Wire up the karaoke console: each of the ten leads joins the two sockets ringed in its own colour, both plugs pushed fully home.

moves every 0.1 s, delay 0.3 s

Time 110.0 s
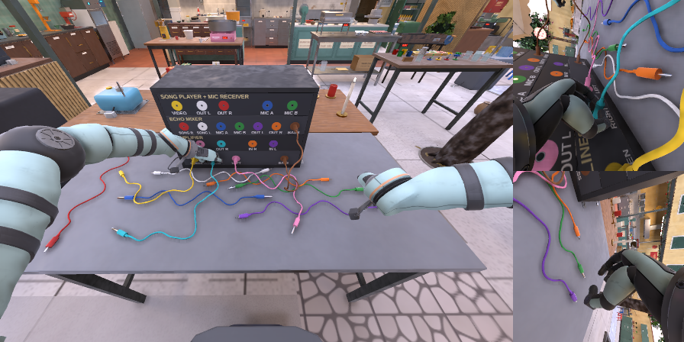C545 R586604324553585506497495600014t514521590i514558591m505537562e619526268 L460621379505586550400505500002t516471589i516452592m506462553e421545299 E500535

L497497508
L497497508
hold
hold
L498497503t500484491i503518487
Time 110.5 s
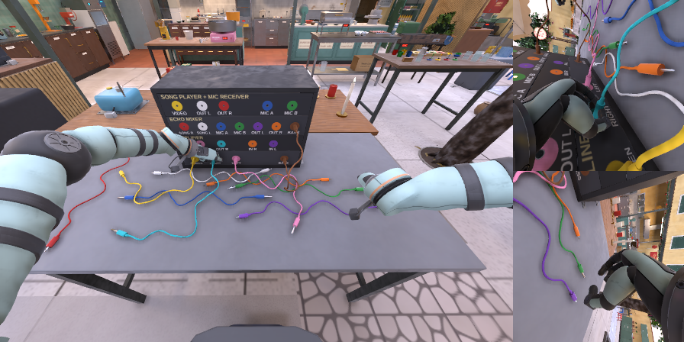C545 R586604325553585507497494600014t514521590i514558591m505537562e619526269 L460621381505587550400506501002t517471589i516452592m506462553e422548300 E500535

L498497499t500494498i501507497
Lt500501500i500500501
L499497499t500501500i500499500
Lt500502500i500499500
Lt500502500i500498499
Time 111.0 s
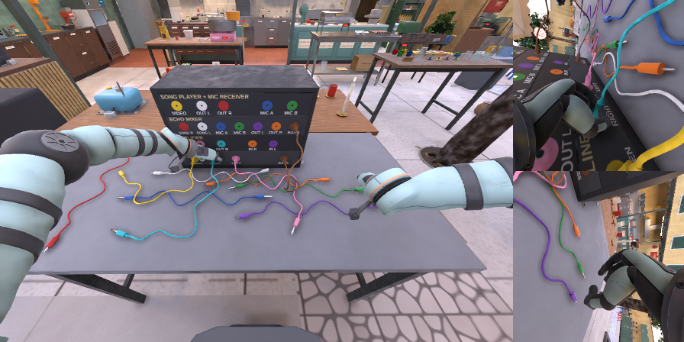C545 R586604324553585506497495600014t514521590i514558591m505537562e619526268 L460621380505586550400505500002t517471589i516451592m506462553e421547299 E500535

L499498499t499506500i499494499m500500501
Lt497508501i498491498m500501505
Lt497505501i498493499m500502506
Lt498501501i499497499m500501506
L500495496t499499501i500501500m500500505
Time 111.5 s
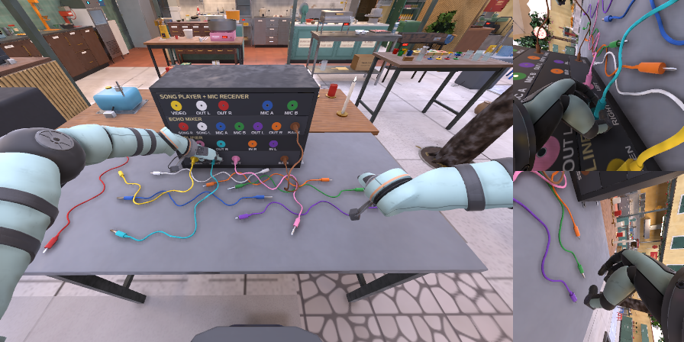C545 R586604324553585506497495600014t514521590i514558591m505537562e619525267 L460621380505586550400505500008t518475589i516447592m506462553e421546299 E500535

L499485490
L499478482500498500500m500500503
L499479472501494500500
L499482463501489500500
L499486458501485500500
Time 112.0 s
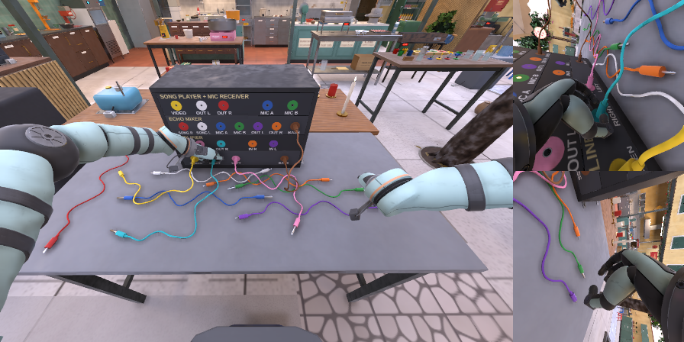C545 R586604324553585506497495600014t514521590i514558591m505537562e619525267 L460618378505586550400505500014t515479590i514442591m506464561e419542297 E500535

L495489459501483500500
L487489466501483500500
L481487473500483500500
L476486478500483500500
L473485481500483500500
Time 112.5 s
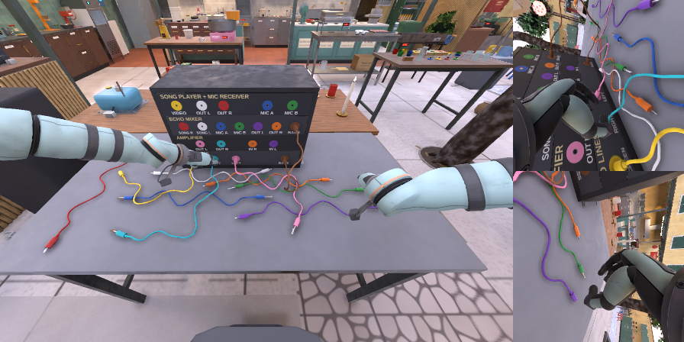C545 R586604324553585506497495600014t514521590i514558591m505537562e619525268 L458610360493585552403505477014t515479591i514442591m506464562e404528287 E500535

L471485482499482500500
L471485483499482501500e483495478
L471485483500482501500e480503477
L471485482500482500500e480506476
L470486482500482500500e482506476
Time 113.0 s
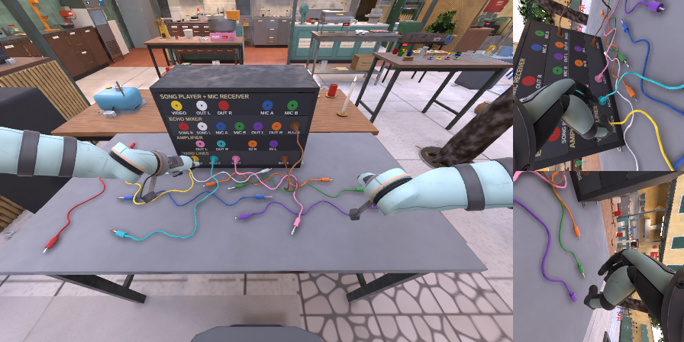C545 R586604324553585506497495600014t514521590i514558591m505537562e619525268 L444603348476585547416506447014t515479591i514442591m506464562e393521274 E500535

L469488482500482500500e483508476
L469489482500482500500
L468490481500483501500
L466491480499482501500
L465492479500482500500
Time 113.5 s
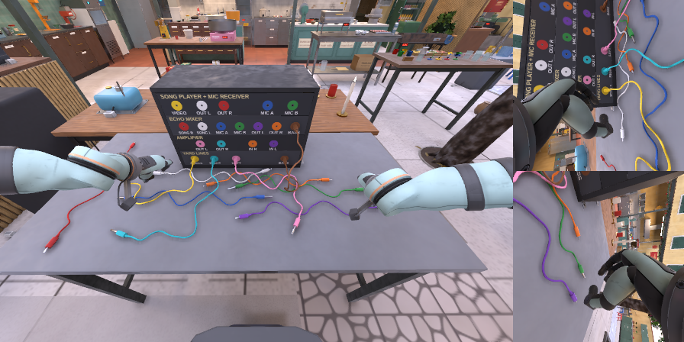C545 R586604324553585506497495600014t514521590i514558591m505537562e619526268 L427596338462585536439506421014t515479591i514442591m506464562e382524259 E500535

L465494479500482500500
L464494479500482501500
L464494479500482501500
L466495481500483500500
L472496484499486500500
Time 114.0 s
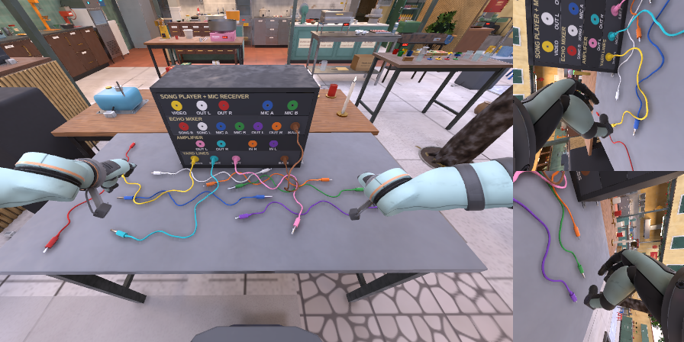C545 R586604324553585506497495600014t514521590i514558591m505537562e619526268 L408592327452585521468506405014t515479591i514442591m506464562e375527244 E500535

L481496488499490501500
L491497494
hold
hold
hold
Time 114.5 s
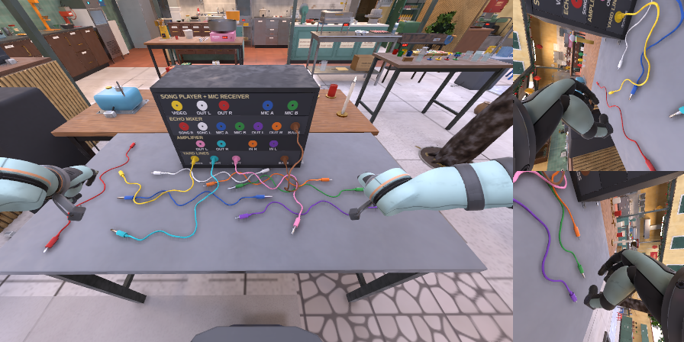C545 R586604324553585506497495600014t514521590i514558591m505537562e619526268 L391590317448585507495505400014t515479591i514442591m506464562e372531233 E500535

hold
B501498500
B506488500
B512474501
B518462501
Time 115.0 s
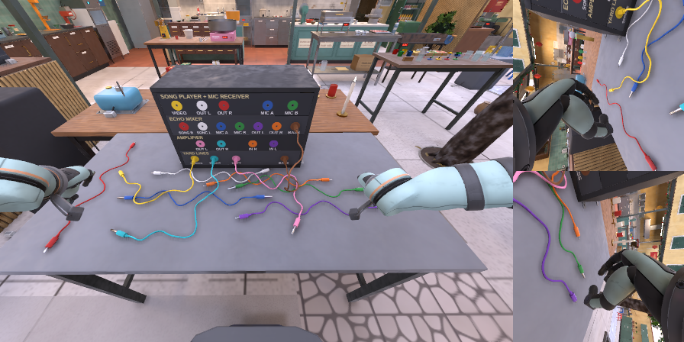C545 R587604324553585506497495600014t514521590i514558591m505537562e619526268 L391590317447585506496505400014t515479591i514442591m506464562e372531232 E500535

L509496503500500501500 B520457501
L505497501 B519460501
B515469501
B508483500
hold
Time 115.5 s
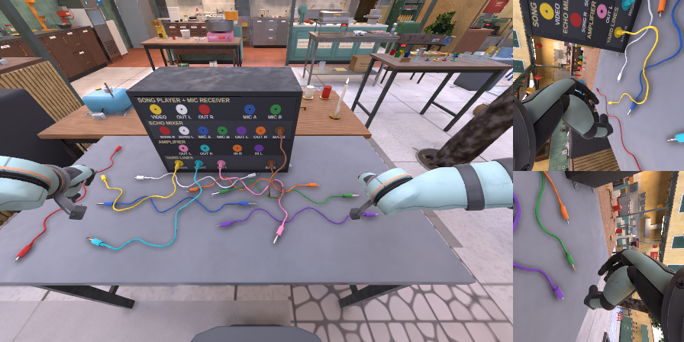C545 R587605324552585506497495600014t514521590i514558591m505537562e616526266 L391590317447584506496505400014t515479591i514442591m506464562e369530232 E500535

hold
hold
hold
hold
hold
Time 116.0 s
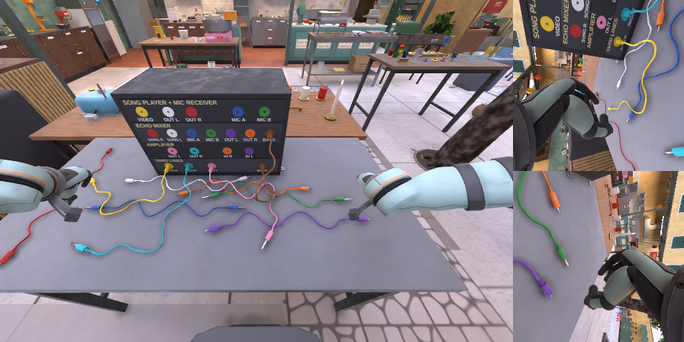C545 R586603324553585507497494600014t514521590i514558591m505537562e620525269 L391590317448585506496505400014t515479591i514442591m506464562e373531232 E500535

hold
hold
hold
hold
hold
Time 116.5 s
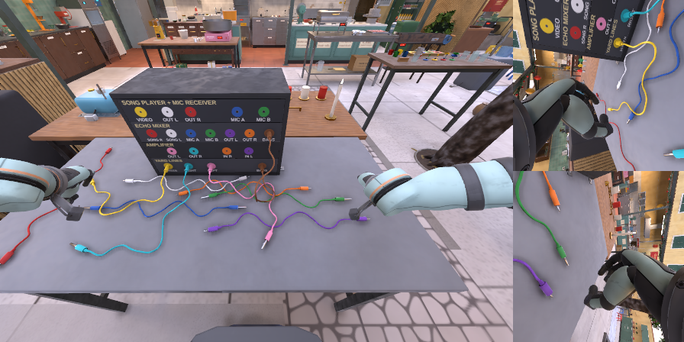C545 R586604324553585506497495600014t514521590i514558591m505537562e619526268 L391590317447585506496505400014t515479591i514442591m506464562e372531232 E500535

hold
hold
hold
L495507492500504500500
L489516484500508500500
L484522478501511500500
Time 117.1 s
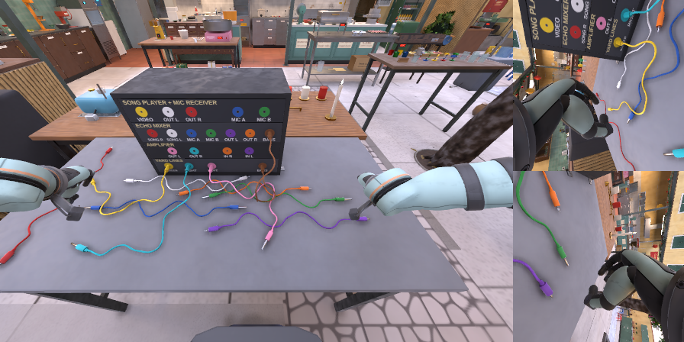C545 R586604324553585506497495600014t514521590i514558591m505537562e619526268 L391590317447585506496505400014t515479591i514442591m506464562e372531232 E500535

L481527475501513500500
L481531474500513500500
L482533476500511500500e504497481
L484535480500507499500e502491497
L487536483e500493510
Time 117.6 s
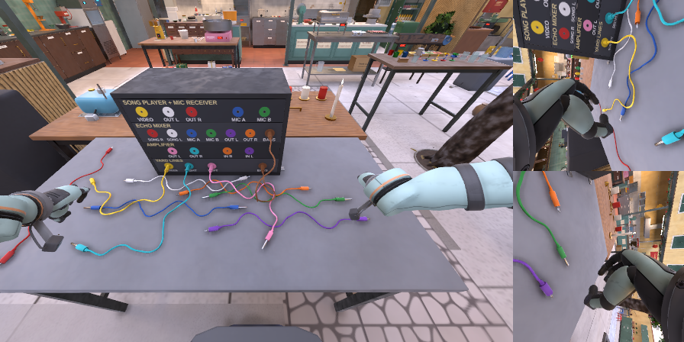C545 R587604324553585506497495600014t514521590i514558591m505537562e619526268 L384600309449584515481506402014t515479591i514442591m506464562e371536218 E500535

L491530487500501500500e498497513
L494522490e498500512
L497510494
hold
hold
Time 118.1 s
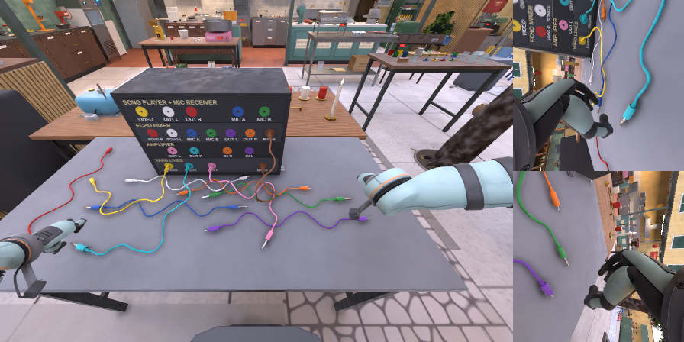C545 R586604324553585506497495600014t514521590i514558591m505537562e619526268 L376619299451585521469506405014t515479591i514442591m506464562e372534215 E500535

hold
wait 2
L500498500
L501498501
hold
hold
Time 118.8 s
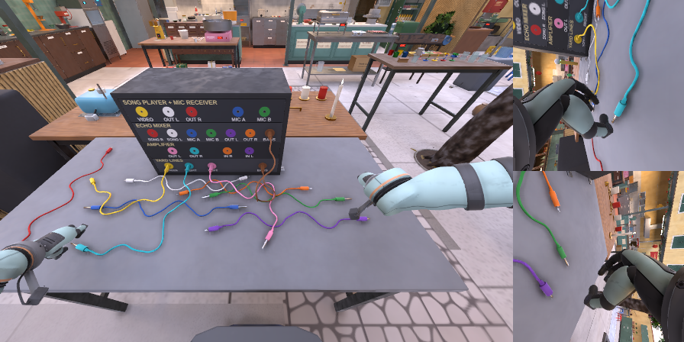C545 R586604324553585506497495600014t514521590i514558591m505537562e619526268 L375622298451585521469506405014t515479591i514442591m506464562e372534217 E500535

hold
L500510499500501500500
L500521499
L501522499500501500500
L501519499500501500500
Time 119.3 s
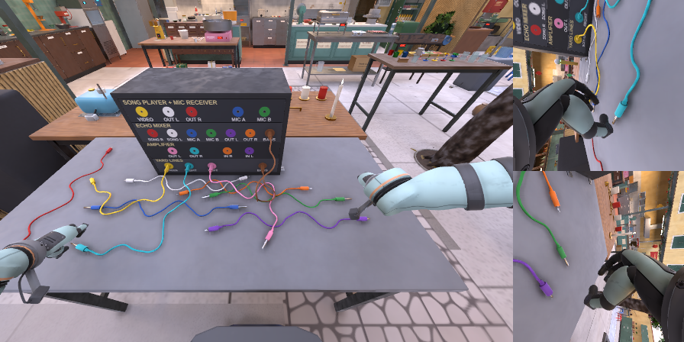C545 R586604324553585506497495600014t514521590i514558591m505537562e619526268 L375623298451585521469506405014t515479591i514442591m506464562e372534218 E500535

L501510499
L501502499
hold
Lt500498500i500502500
Lt500495500i500505500
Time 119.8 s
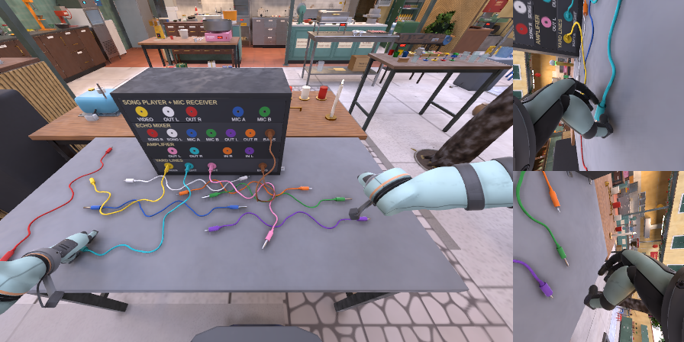C545 R587604324553585506497495600014t514521590i514558591m505537562e619525268 L376633298452585522468506406014t515479591i514442591m506464562e371535229 E500535

hold
Li501505500
Lt500498500i501505500
Li501505500
Lt500498500i500505500
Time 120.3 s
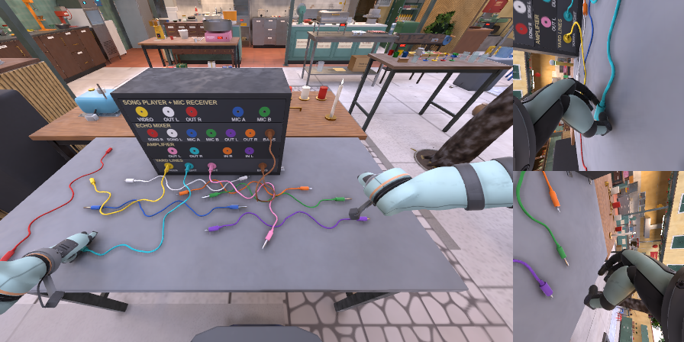C545 R587604324553585506497495600014t514521590i514558591m505537562e619526268 L375633298452585522468506406008t515475591i515447591m506464562e371535230 E500535

Lt500501499i500501499
Lt500497498i500503498m500500498
Lt501494496i501505496m500500497
Lt501493497
Lt501493497i501507497m500500497
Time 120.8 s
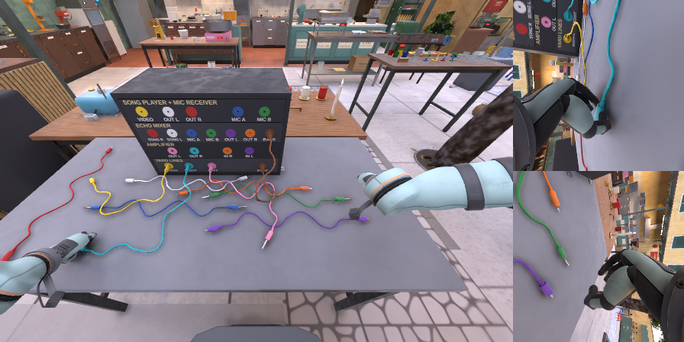C545 R586604324553585506497495600014t514521590i514558591m505537562e619525268 L375633298452585522468506406005t514475591i515451592m506464562e371535230 E500535

Lm500500497
hold
Lm500500497
L501496499t501490496i502509495
L501484499t502484492i503514491m500500498
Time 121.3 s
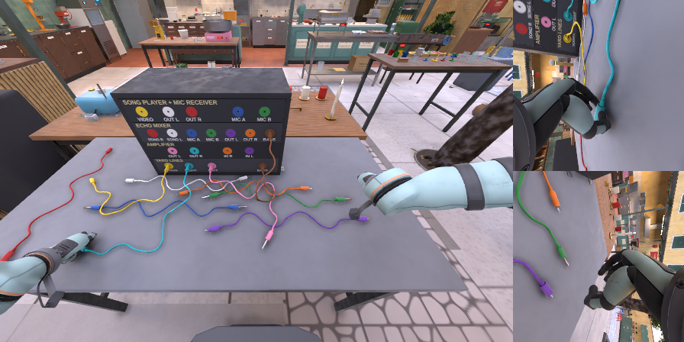C545 R586604324553585506497495600014t514521590i514558591m505537562e619525268 L375633298452585522468506406004t515474590i515451591m506464558e371535230 E500535

L501470500t502481490i504517489m500500498e502494471
L507462503500504500500t502480489i503518488e504491473
L515461507500508500500i504518488m500499498
L525469515500512500500
L533479521500517500500
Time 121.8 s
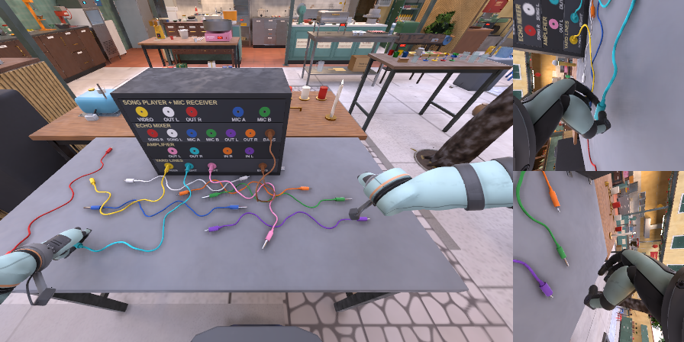C545 R587604324553585506497495600014t514521590i514558591m505537562e619526268 L376625299452585522467505406003t515473590i515451591m506464555e371534222 E500535

L537483523501519500500
L537483522501519500500
L536484521500519500500
L536484522500518500500
L536484522501518500500
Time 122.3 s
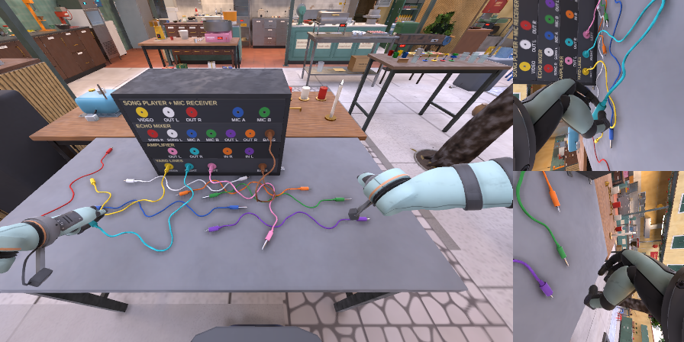C545 R586604324553585506497495600014t514521590i514558591m505537562e619526268 L392611309460585534442505419002t515472590i515452592m506463553e372531221 E500535

L537485522501519500500
L536486524500519500500
L536488524500519499500
L536491524501519499500
L536492524501519500500
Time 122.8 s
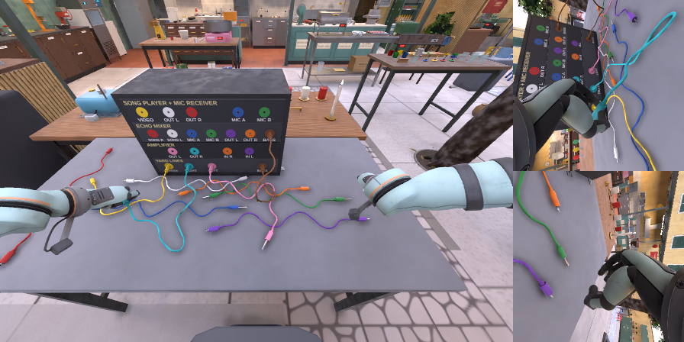C545 R586604324553585506497495600014t514521590i514558591m505537562e619526268 L413604322474585546417505444002t515472590i515452592m506463553e372532233 E500535

L537493525500519500500
L537495525500519500500
L536495525501519500500
L534496526501518500500
L525499528500513500500
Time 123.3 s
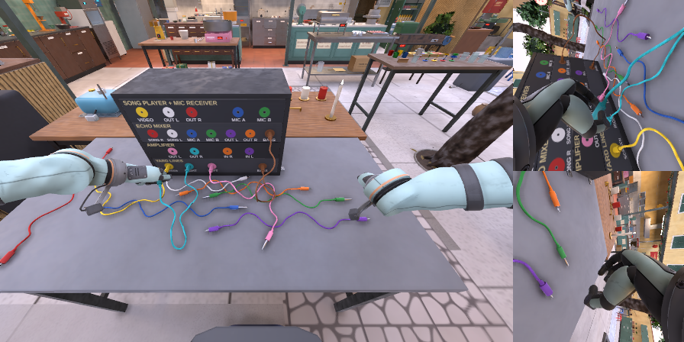C545 R586604324553585506497495600014t514521590i514558591m505537562e619526268 L433600337492585552403505476002t515472590i515452592m506463553e375535252 E500535

L515503529500507500500e517515530
L507505527i504518486e516512525
L501505523e513512519
L500503513501500500500e508508511
hold
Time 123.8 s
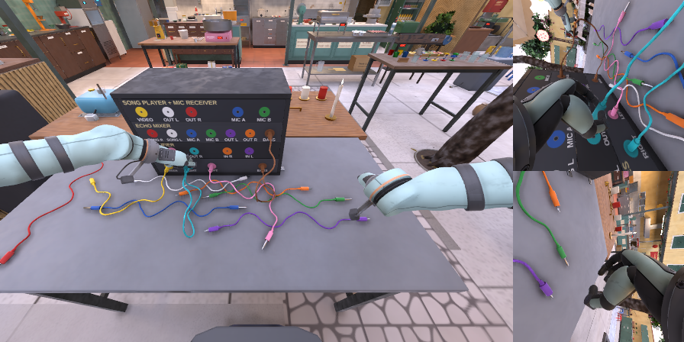C545 R586604324553585506497495600014t514521590i514558591m505537562e619525268 L447600352505585552400505500002t515472590i515452592m506463553e383544271 E500535

hold
hold
hold
hold
hold
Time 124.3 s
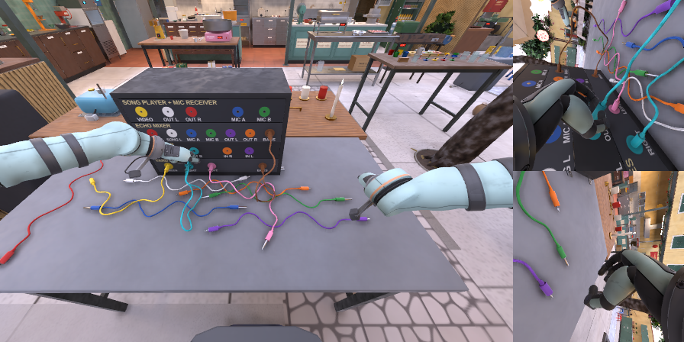C545 R586604324553585506497494600014t514521590i514558591m505537562e619525268 L448602357505585553400505501002t514472590i516452592m506463553e387546276 E500535

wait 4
L500499500498500500500
L499500502496500500500
L499501503496500500500
L500501503496500500500
L500500502495500500500
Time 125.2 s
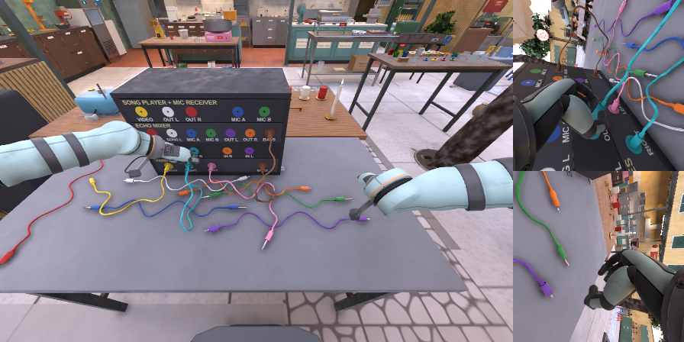C545 R586604324553585506497495600014t514521590i514558591m505537562e619525268 L447602358505586551400505500002t514472590i516452592m506463553e387546276 E500535

L500500502496500500500
L500500501498500500500
hold
hold
hold
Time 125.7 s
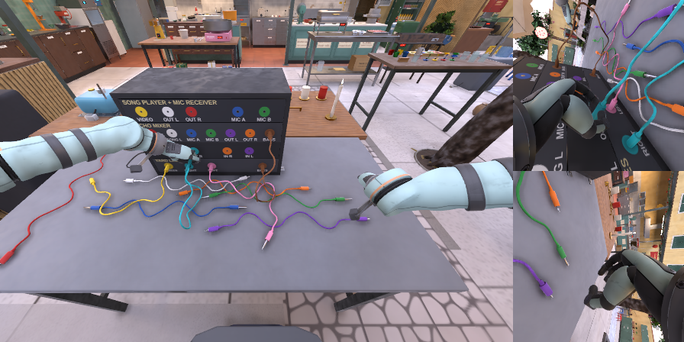C545 R586604324553585506497495600014t514521590i514558591m505537562e619525268 L447604359505590544400505500002t514472590i516452592m506463553e389548279 E500535

Lt503482490i504519486
L500498498
hold
hold
L500499499
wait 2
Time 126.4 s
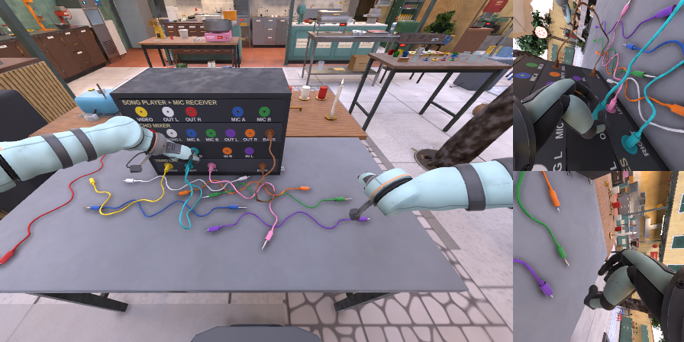C545 R586604324553585506497495600014t514521590i514558591m505537562e619525268 L447604359505590544400505500002t514472590i515452592m506463553e390548279 E500535

hold
hold
L502499500
L503500501
L502500500
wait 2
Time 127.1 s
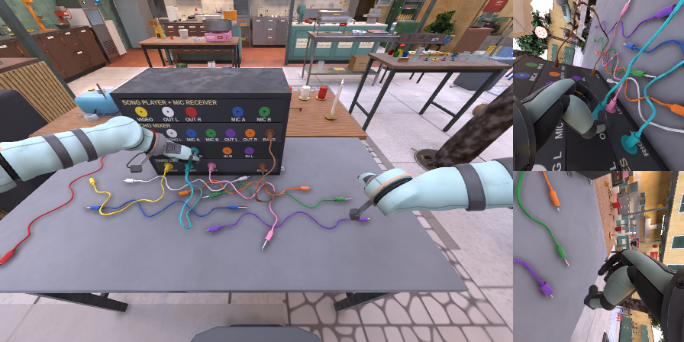C545 R586604324553585506497495600014t514521590i514558591m505537562e619525268 L447604359505590544400505500002t515472590i515452592m506463553e390548279 E500535

hold
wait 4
L501499499
hold
L500499499
L500499499
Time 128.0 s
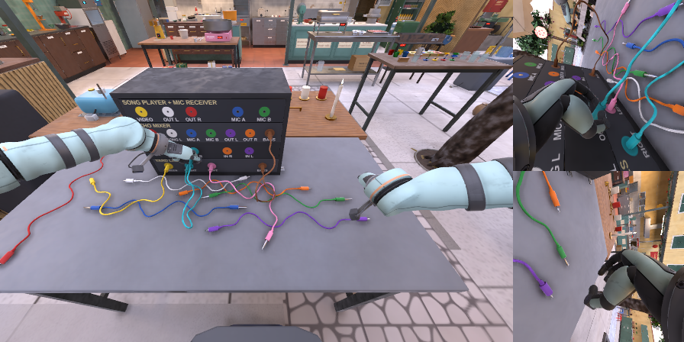C545 R586604324553585506497495600014t514521590i514558591m505537562e619525268 L448604360505590544400505500002t515472590i515452592m506463553e390548280 E500535

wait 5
L500498499
L500497500
L500497501
L500498502
L500498503
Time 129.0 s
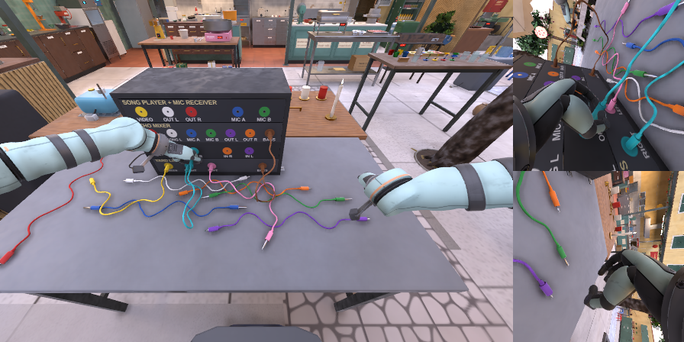C545 R586604324553585506497495600014t514521590i514558591m505537562e619525268 L448605360505590544400505500002t515472590i515452592m506463553e390548280 E500535

L499497503
L499495503t503485493i504516488
L500494503
L500495503t503487494i504515489m500499499
Lt503485493i504516488
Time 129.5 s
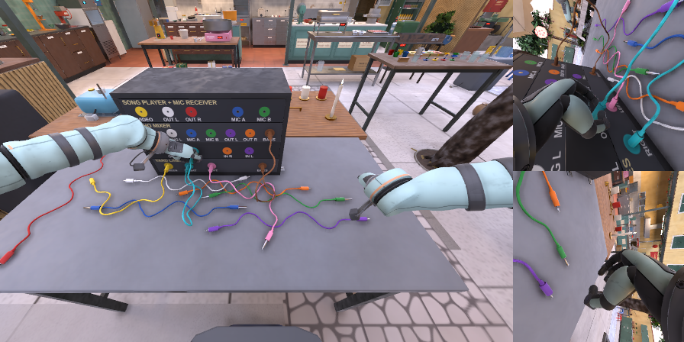C545 R586604324553585506497495600014t514521590i514558591m505537562e619525268 L448604362505590544400505500002t514472590i515452592m506463553e391549281 E500535

Lt503483491i505518486
Lt503482491i505519485
hold
hold
hold
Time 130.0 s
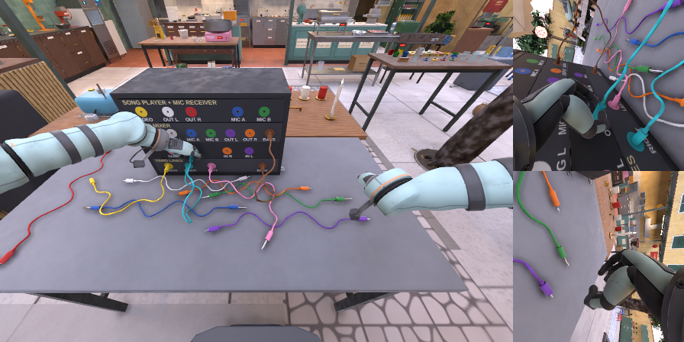C545 R586604324553585506497495600014t514521590i514558591m505537562e619525268 L448603363505590544400505500003t515472590i515452592m506462552e392549282 E500535

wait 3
L499497502t503479488i505521482
L499496504t504478488i506522481
L499496506
L499497507
L499498505i506522480
L499498505e504507504
